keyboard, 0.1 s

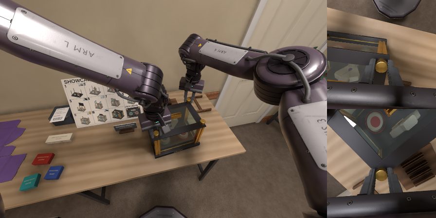R 134 436 490, 0 100 0, -95 0 31, 23. L -31 436 280, 0 100 0, -94 0 -35, 23. Base. Head 3 46. Camera 642, 0 72 70, 100 0 0

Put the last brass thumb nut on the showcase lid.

R> z15 L> z15
